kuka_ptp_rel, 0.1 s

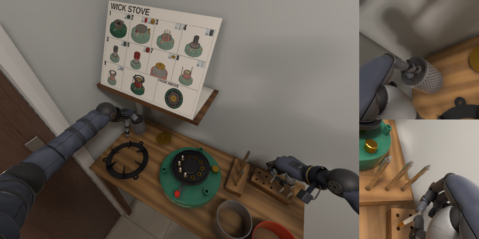R joints 10 61 -32 108 62 -40 -8, 479 -282 156, 8 5 -100, 80 59 10, 0, tips 17 36 106, 19 55 108, 7 44 68, -10 41 61, -22 40 55. L joints 37 40 -39 72 42 -50 16, 644 347 132, 0 0 -100, -100 4 0, 94, tips 15 8 124, 24 -102 126, 6 -102 126, -10 -40 66, -22 -39 60. Torso joints 827. Base. Camera 129 14 770, 68 12 -72, 18 -98 0

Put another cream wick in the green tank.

R: PTP_REL {A1 1.56, A2 -1.76, A3 -0.97, A4 2.15, A5 -1.59, A6 -2.58, A7 1.10}
R: GRIP(0.6)
L: GRIP(94.0)
